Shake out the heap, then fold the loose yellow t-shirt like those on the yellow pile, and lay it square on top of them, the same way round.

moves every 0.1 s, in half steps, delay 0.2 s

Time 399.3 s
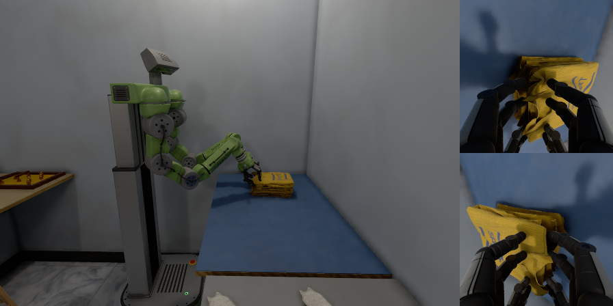C514 R535619567552585508414551504032t518476646i518524646m482524647r482476646e445600522 L536619595551585488585448496032t519524646i518476647m482475647r482525647e435601603

R482504499500500502500 L482504501500500502500
R482504499 L482504501
R480502501 L482502501
R480500501 L480502499
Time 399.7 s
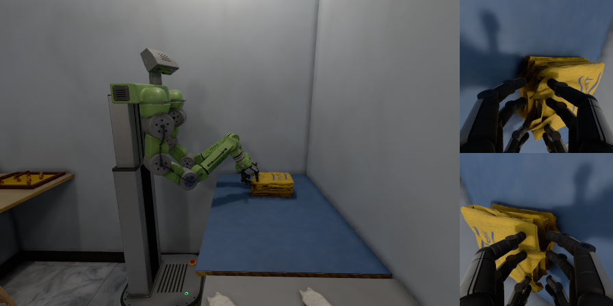C514 R532620567550586508414550504032t518476646i518524647m482524647r482476646e443600521 L533621595550586487586449496032t519524646i518476647m482476647r482525647e432602603

R482500499 L480500499
R482502499 L480500499
R482500501 L480500501
R480498501 L482498501
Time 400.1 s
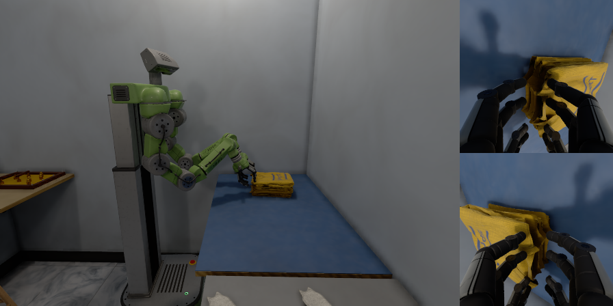C514 R528621567550586508413550504032t518476646i518524647m482524647r482476646e441601520 L529621595550586487586450496032t519524646i518476647m482476647r482525647e429602603

R480498499 L482498499
R482496499 L482496499
R482496499 L482496499
R480496501 L482496499
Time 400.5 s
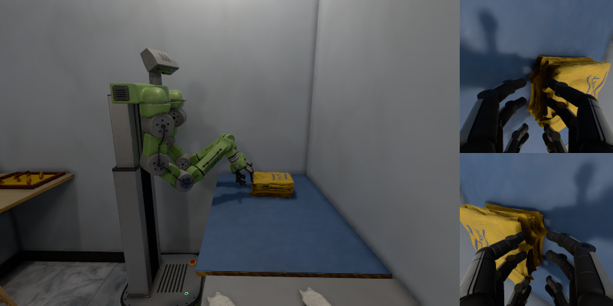C514 R524621567550586508414550504032t518476646i518524647m482524647r482476646e439602519 L525621595550586487586450496032t519524646i518476647m482476647r482525647e425603603

R482494501 L482494499
R482494499 L480494501
R482492499 L482492501
R482490499 L482492499
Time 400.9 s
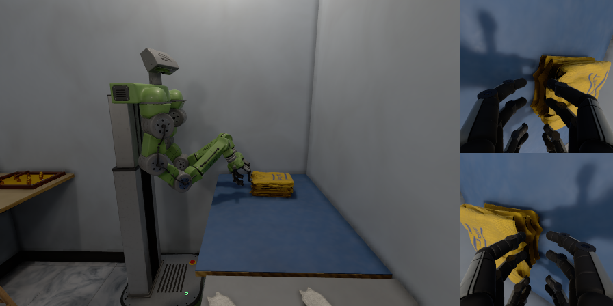C514 R521620568550586508414550504032t518476646i518524647m482524647r482476646e437602518 L522620596550586487586450496032t519524646i518476647m482475647r482525647e422603603

R484490499 L484492499
R484490499 L484488499
R486488502 L486488500
R486486502 L486486500
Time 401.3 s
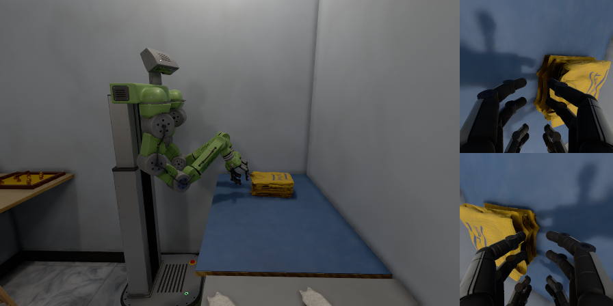C514 R517618568550586508413550504032t518476646i518524647m482524647r482476646e435602518 L518619596550586487586449496032t519524646i518476647m482476647r482525647e420602603

R486486500 L486486500
R488486500 L486486500
R488486500 L488486500
R488484500 L490484500
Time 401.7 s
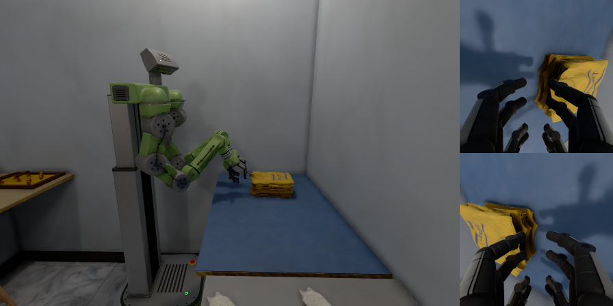C514 R515615568550586508414550504032t518476646i518524647m482524647r482476646e434601518 L515616596550586487586450496032t519524646i518476647m482476647r482525647e418601603

R490484500 L490484500
R490486500 L490486500
R492488500 L492486500
R494490500 L494488500
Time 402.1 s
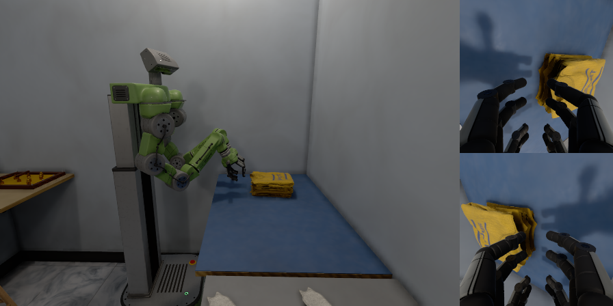C514 R513612568550586508414550504032t518476646i518524647m482524647r482476646e434600518 L514613596550586487586450496032t519524646i518476647m482476647r482525647e418600603

R496492500 L494492500
hold
hold
hold
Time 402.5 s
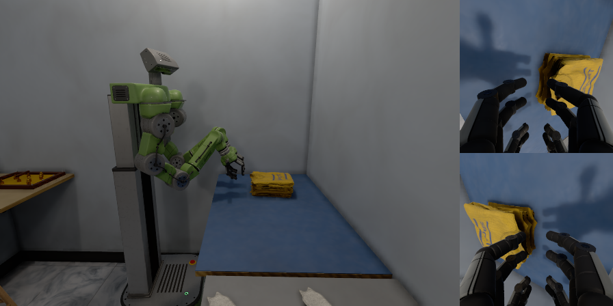C514 R512611568550586508414550504032t518476646i518524647m482524647r482476646e434599518 L513611596550586487586450496032t519524646i518476647m482476647r482525647e418600603

hold
Le504504500
R496498498
R496496496t500495500i500505500m500505500r500495500 L498496500t500505500i500494500m500495500r500505500
R496490492t500489500i500511500m500511500r500489500 L496490502t500511500i500489500m500489500r500511500
R494486486t500484500i500516500m500516500r500484500 L494486504t500516500i500484500m500484500r500516500
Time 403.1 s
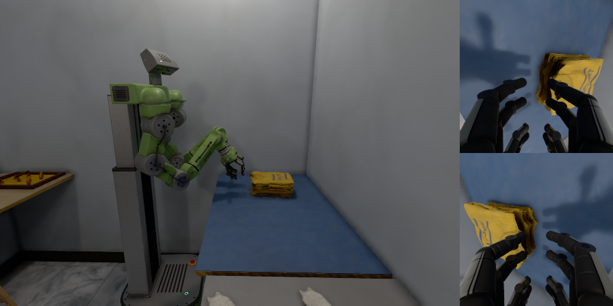C514 R512611568550586508413550504032t518476646i518524647m482524647r482476646e434599518 L513611596550586487586450496032t519524646i518476647m482475647r482525647e418600603

R493478480t500485500i500515500m500515500r500485500 L494478506t500514500i500485500m500485500r500515500
R489474476 L492474508
R487470470 L490470510e514496500
R487468468 L488468510
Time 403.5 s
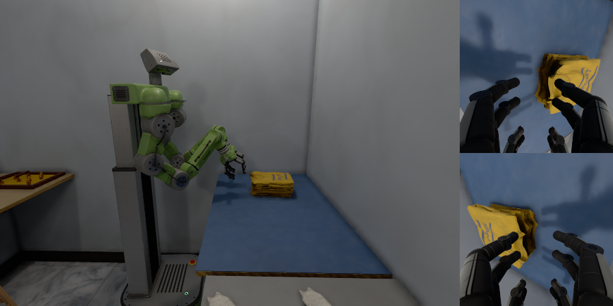C514 R511607565550586508413550504064t518459647i518539647m482539647r482460646e433598517 L512608598550586487586450496064t519540647i518461647m482460647r482540647e419599603

R487466468500498500500 L490464510
R487466466m500501500 L490464512500498502500
R487466466 L488466512
R487466468 L488466512
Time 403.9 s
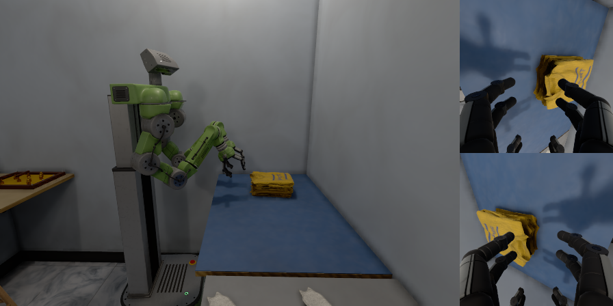C514 R508601558550586509413550504069t518457647i518542647m482542647r482457646e431596514 L510601600550586487586450496069t519542646i518457647m482457647r482543647e421597604

R487466468 L490466512
R489468468 L490468510
R491472472 L490470510
R491476476 L492476508
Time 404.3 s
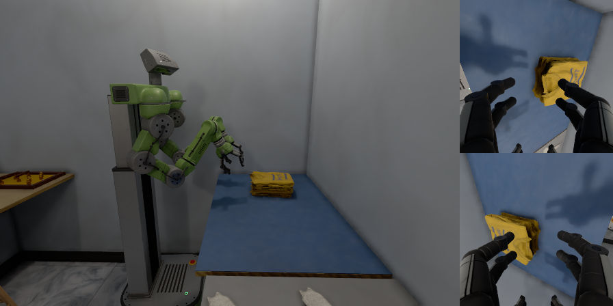C514 R506593551550586509414550504069t518457647i518542647m482543647r482457646e429592512 L508594602549586488587450497069t519542646i518457647m482457647r482543647e422592604

R493482482 L494482506
R494488488 L496488504
hold
hold
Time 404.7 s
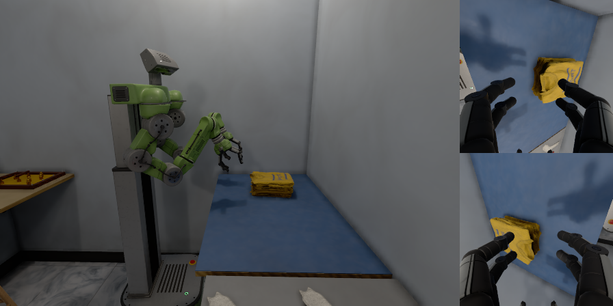C514 R504589547550586509413550504069t518457647i518542647m482543647r482457646e428590510 L506589604549586488587450497069t519542646i518457647m482457647r482543647e422590604

hold
hold
hold
hold
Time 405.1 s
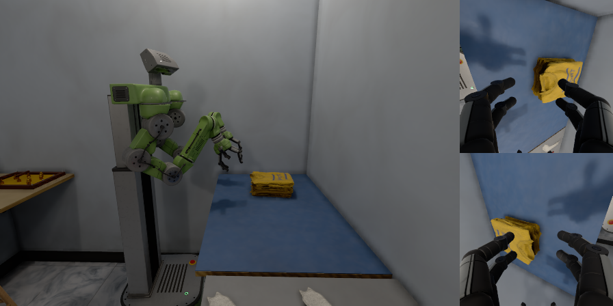C514 R504589547550586509413550504069t518457647i518542647m482543647r482457646e428589510 L506589604549586488587450497069t519542646i518457647m482457647r482543647e422590604

hold
hold
hold
hold
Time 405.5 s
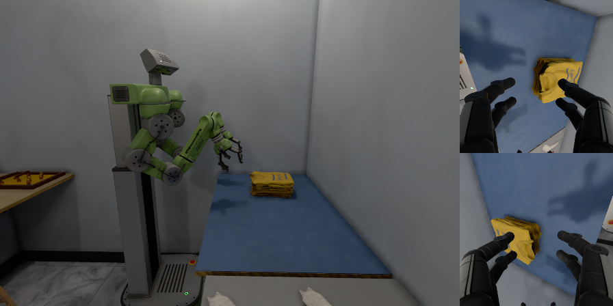C514 R504589547550586509413550504069t518457647i518542647m482543647r482457646e428589510 L506589604549586488587450497069t519542646i518457647m482457647r482543647e422590604

done
